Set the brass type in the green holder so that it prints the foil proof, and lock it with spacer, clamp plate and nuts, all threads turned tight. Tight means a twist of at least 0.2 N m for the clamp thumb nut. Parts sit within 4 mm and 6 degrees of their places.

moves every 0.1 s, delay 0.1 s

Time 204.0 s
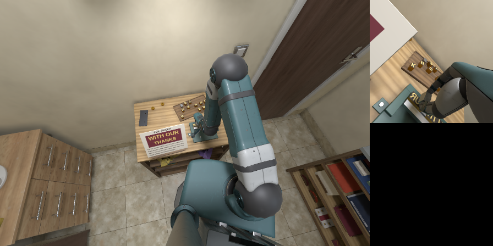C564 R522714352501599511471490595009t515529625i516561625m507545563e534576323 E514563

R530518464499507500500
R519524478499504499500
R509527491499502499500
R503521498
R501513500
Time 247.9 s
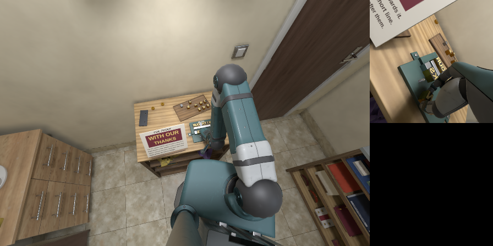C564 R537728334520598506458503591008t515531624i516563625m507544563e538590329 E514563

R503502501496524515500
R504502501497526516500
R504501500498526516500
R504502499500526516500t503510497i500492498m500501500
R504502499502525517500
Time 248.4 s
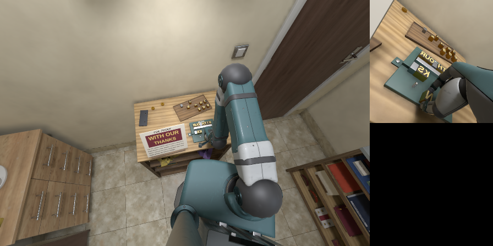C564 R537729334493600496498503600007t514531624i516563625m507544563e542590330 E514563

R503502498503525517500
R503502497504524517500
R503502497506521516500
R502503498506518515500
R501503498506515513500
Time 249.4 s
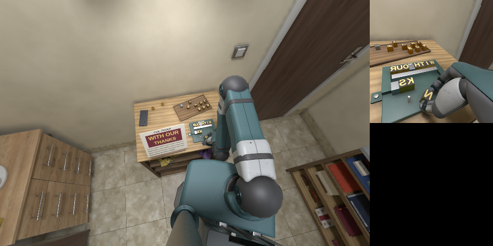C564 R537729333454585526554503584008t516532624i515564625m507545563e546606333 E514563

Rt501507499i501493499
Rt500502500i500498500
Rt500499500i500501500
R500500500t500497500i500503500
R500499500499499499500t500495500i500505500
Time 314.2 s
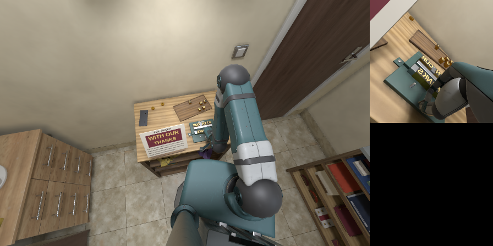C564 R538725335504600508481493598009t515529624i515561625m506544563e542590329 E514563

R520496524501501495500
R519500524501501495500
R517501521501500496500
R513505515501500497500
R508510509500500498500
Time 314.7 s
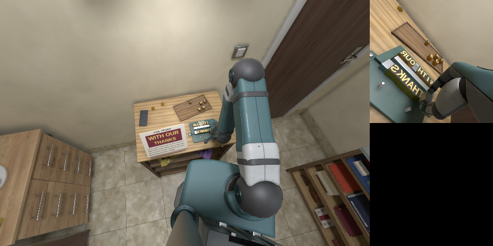C564 R547722346512599509481493598009t515529624i515561625m506544563e550584328 E514563

R502511504
R498508501500500500500
R496504499
R496501498500500501500
Rt502509498i501493498
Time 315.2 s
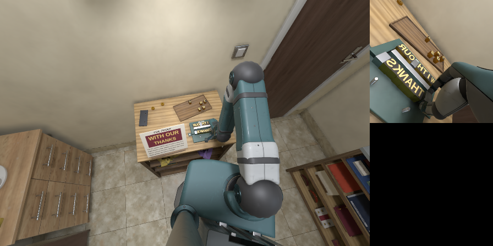C564 R548726348513599509481493598009t515529624i515561625m506544563e550588330 E514563

R499500500
R500502500
R500505500
R501506500
R501506500
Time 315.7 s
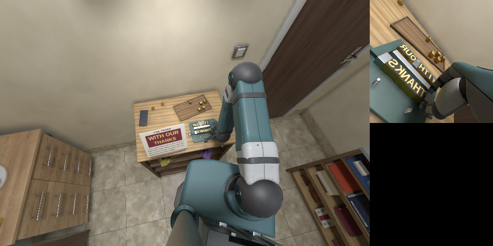C564 R548727348512599509481493598009t515529624i515562625m506544563e550589330 E514563

hold
hold
hold
R500501500t501507498i501494498
Rt500502500i500498500
R500501500t500499500i500501500
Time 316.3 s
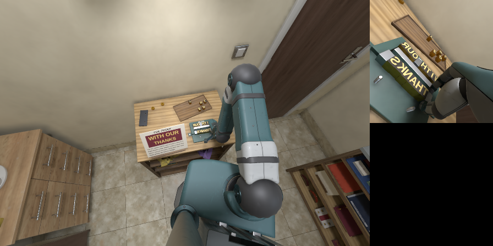C564 R548729348512599509481493598010t516529624i515563625m506544563e550591330 E514563

R500500500t500497500i500503500
R500496499t500495500i500505500
R501491499501500500500t500493500i500508500m500501503
R501491498505500500500t500496500i500506500m500499504
R500495498510500500500i500503500m500498508
R500497497514500500500m500499508
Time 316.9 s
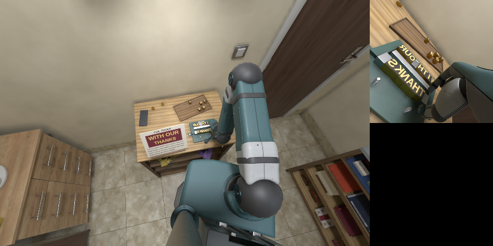C564 R548726348512598514481489598020t515523624i515570625m506544566e550589330 E514563

R500497497517500500500
R500497497517500500500m500500502
R500497497516500500500t500501500m500500502
R500501499513500500500
R500505501509500500500
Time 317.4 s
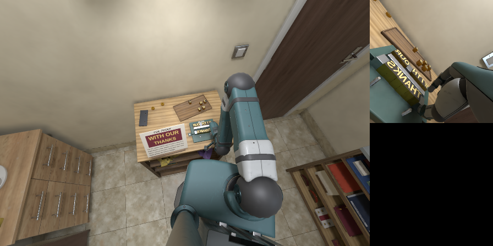C564 R548724348512591541481462590019t515523624i515571625m506543573e550602332 E514563

R499505507505500501500
R498504513
R497502514
R498501510
R499500505
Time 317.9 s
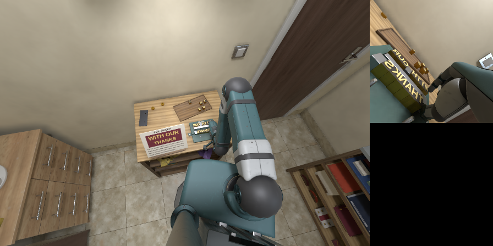C564 R547726352511588546482456588019t515523624i515571625m506543574e550608333 E514563

R500499500
R502498490
R502497482t500502500
R496498484500499501500t500501500
R489500492499498503500
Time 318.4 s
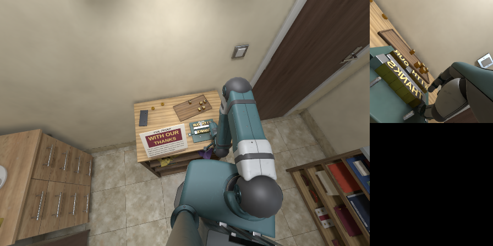C564 R547725348511588546482456588019t515523624i515571625m506543574e550608333 E514563

R489502504499499503500
R493503513
R497502514500500501500
R498501510
hold
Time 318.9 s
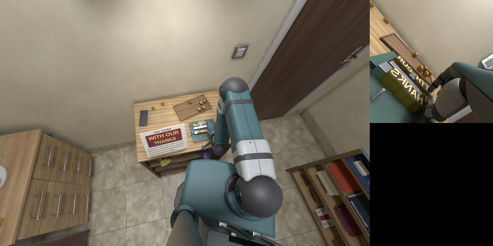C564 R543726352507589546482456588019t515523624i515571625m506543574e547608333 E514563

R499499500
R502498491
R503497482
R496498483500499501500
R489500492499498503500
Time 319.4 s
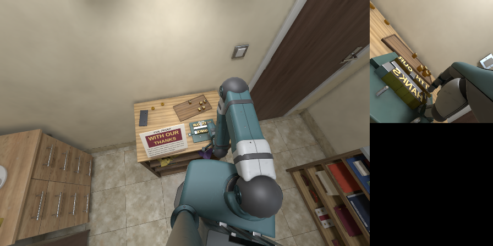C564 R543725347507589545482456588019t515523624i515571625m506543574e547608333 E514563

R489502504
R493503513
R497502514500500501500
R498500510
hold
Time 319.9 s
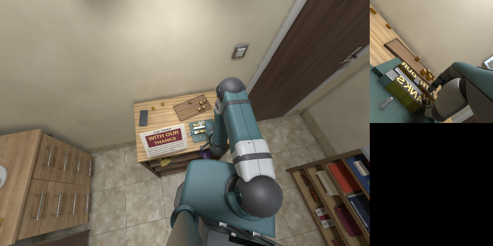C564 R539726351503589545482456588019t515523624i515571625m506543574e544608332 E514563

R499499500
R502498491
R503497482
R496498483500499501500
R488500492500498503500
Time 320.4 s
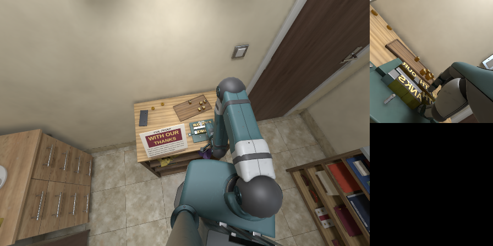C564 R540725347503589545482456588019t515523624i515571625m506543574e544608332 E514563

R488502504
R493503513499500502500
R497502514
R498501510500500500500
R499500505
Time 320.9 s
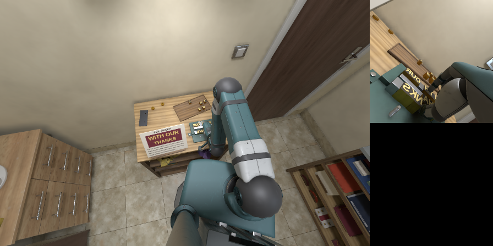C564 R535726350499590544482456588019t515523624i515571626m506543574e541607332 E514563

R500499500
R502498491
R503497482
R496498483500499502500
R488500492499498503500
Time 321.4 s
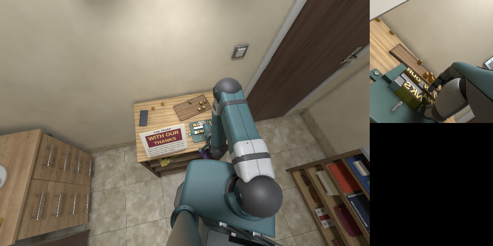C564 R536725346499590544482456588019t515523624i515571625m506543574e541608332 E514563

R489502505
R494503513500500501500
R497502513500500501500
R498501510
R498500505
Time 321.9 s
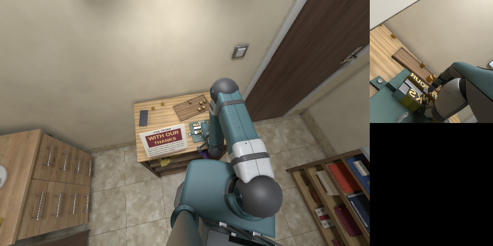C564 R532726349496590544482456588019t515523624i515571625m506543574e538608332 E514563

R499499500
R502498491
R503497482
R496498483500499502500
R488500492500498503500
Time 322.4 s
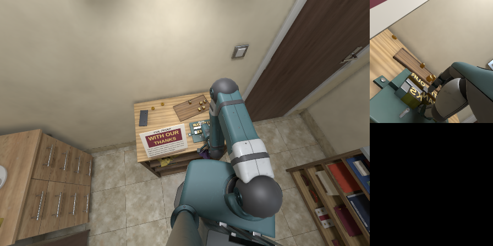C564 R532725345495590544482456588019t515523624i515571625m506543574e538608332 E514563

R489502505499499503500
R494503513
R497502513
R498501510
hold
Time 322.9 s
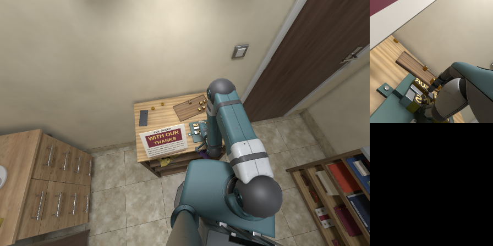C564 R528726348492590543482456588019t515523624i515571625m506543574e535608331 E514563

R500499500
R502498491
R504497482
R503498484
R501499494
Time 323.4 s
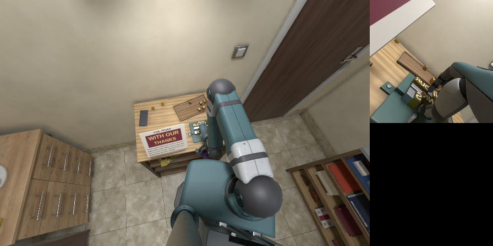C564 R529725344492590543482457588019t515523624i515571625m506543574e535608331 E514563

hold
hold
R493500498500499502500
R487500498500498503500
R488502505
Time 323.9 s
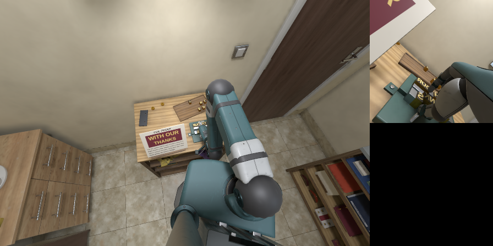C564 R527725343490590543482456588019t515523624i515571625m506543574e534609331 E514563

R493503513
R496502514
R498501510
hold
R500499500500500500500
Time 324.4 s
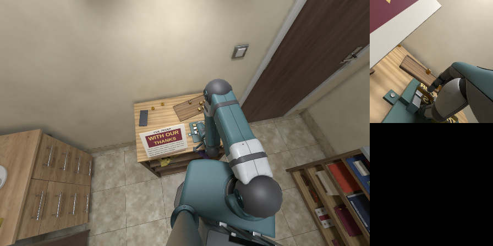C564 R524726348488590542481456588020t515522624i515571625m506543574e532608331 E514563

R502498491
R503497482500500501500
R496498483499499503500
R488500492499498504500
R489502505
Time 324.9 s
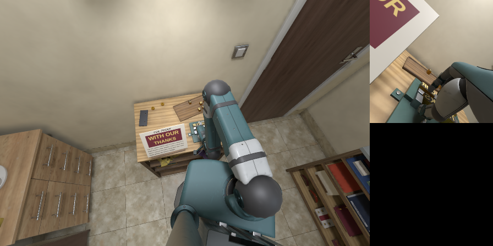C564 R523725343486590542482456588019t515523624i515571625m506543574e531609330 E514563

R493503513
R497502514
R499501509
R499500505
hold
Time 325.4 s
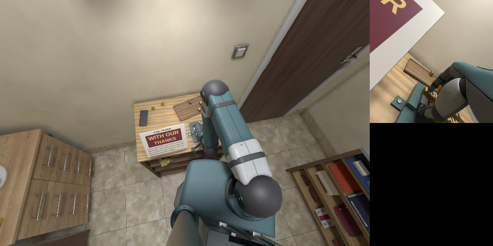C564 R520726347484590541482456588019t515523624i515571625m506543574e529608330 E514563

Rt500501500
hold
Rt500502500
hold
Rt500496500i500506500
R501498498t500483500i500517500
R501495496t500480499
R501489496t500486499
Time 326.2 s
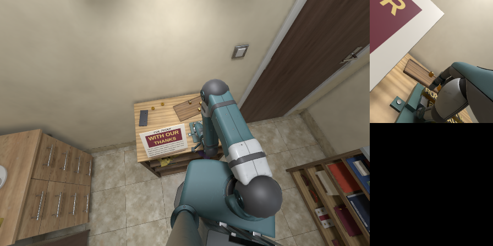C564 R520725347484590541482456588034t515513625i515581626m506543574e529607330 E514563

R501482497t500496500
R501477498t500501500
R499474500
R493469506500498498500
R484467514499495496500
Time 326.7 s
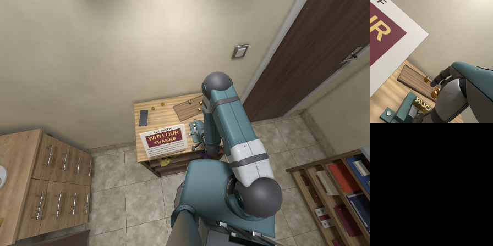C564 R520714346484590541481457588045t515505624i515588626m506543574e529598329 E514563

R469477526498491493500
R457490536497488491500
R451496540498487490500
R450497540498487490500
R450496540499487490500
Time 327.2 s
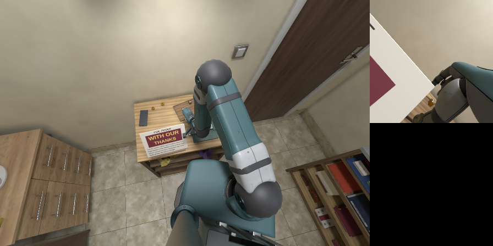C564 R501706363490593536459464583045t515505624i515588626m506543574e523579321 E514563

R450496539500487490500
R448499537500487490500
R446502532500486489500
R443506523501483488500
R441512512503481487500
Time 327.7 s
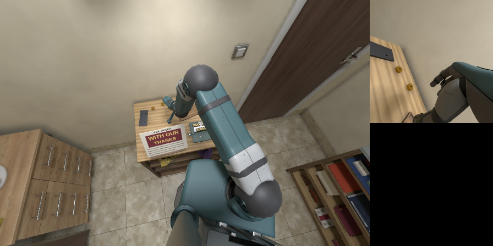C564 R474706382501594534433475570045t515505624i515588626m506543574e513580317 E514563

R440518499504479486500
R442523487505478486500
R446525478506478487500
R451526474507479489500
R458523475506481491500
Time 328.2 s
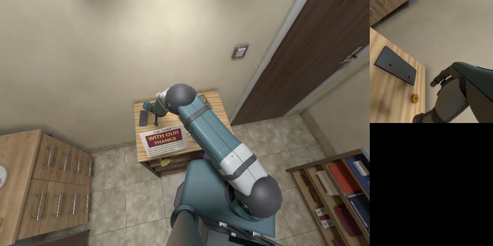C564 R444716379509589544408491537045t515505624i515588626m506543574e499594313 E514563

R466519479506485493500
R476515485504489495500
R485512490503493497500
R493507495
hold
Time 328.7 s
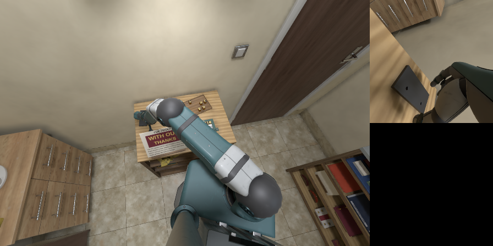C564 R431724371508584553401499516045t515505624i515588626m506543574e491605307 E514563

R499501499500500500500
hold
R500500499
R500500500
R498503501
R496508502
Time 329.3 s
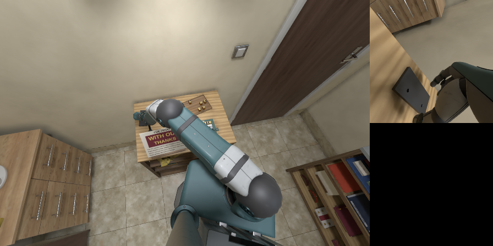C564 R430725371508584553401499516045t515505624i515588626m506543574e491606307 E514563

R494511503
R494512503500499500500
R496511502
R499510500
R500508500
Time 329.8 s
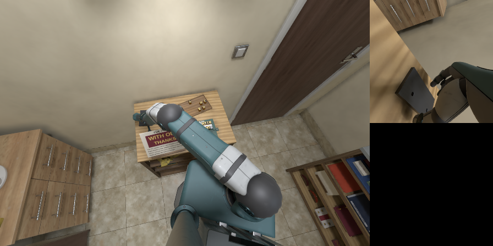C564 R428730372508584553401500515045t515505624i515588626m506543574e491613307 E514563

R500506500
hold
hold
Rt501505500i500495500
hold
hold
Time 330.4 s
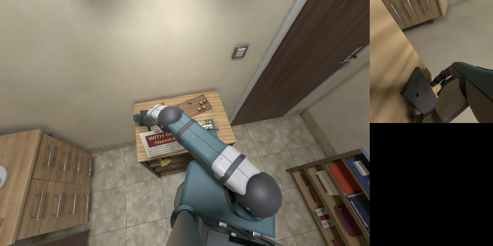C564 R428733372508584553401500515045t515505624i515587625m506543574e491616307 E514563

Rt501505500i500495500
R500501500t501505500i500495500
Ri500495500
Rt501505500i500501500
hold
Rt501502500i501497500
Rt501505500i501492499m500500498
R500501500499501501500t501509500i501489499m500500497
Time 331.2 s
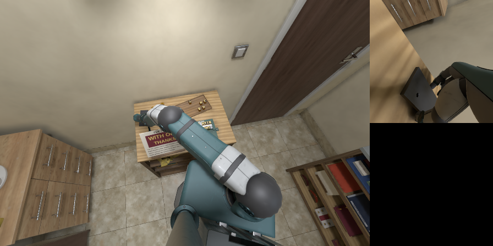C564 R428733372508584553401500515036t514511624i515582625m506543574e490616307 E514563

R500500501495504501500m500500497
R500500502491508502500t502511499m500500497
R499500503487512504500i501491499m500500497
R500500502485516505500t503510499m500500497
R500500503484518505500m500500497
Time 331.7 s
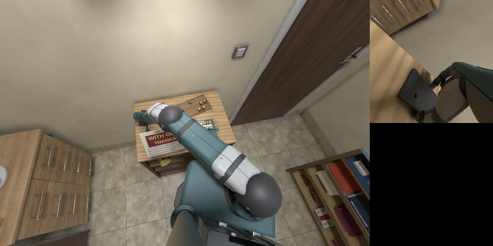C564 R428733373510591539404499529034t513512624i515580625m506543569e491616307 E514563

R500500503485518506500
R501500503486519507500m500500497
R502500503487520508500
R502501503488520509500m500500497
R502501502489520509500
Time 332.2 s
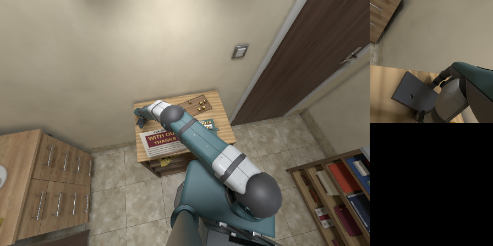C564 R428733373507599511420499560034t513512624i516580625m506543565e492617309 E514563

R502501502490519510500
R502501502491519510500t504509500m500501499
R502501502493516509500
R502501501495513508500
R502501501497508505500
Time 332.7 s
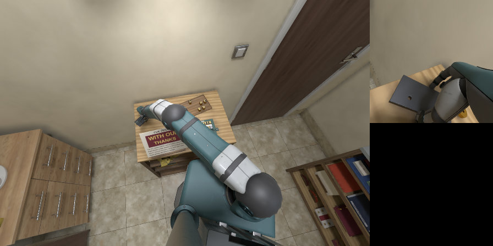C564 R428733373491599495443499582035t514512624i516580625m506544563e494617310 E514563

hold
hold
Rt503507500i500493500
Rt501502500i500498500
Rt500499500i500501500
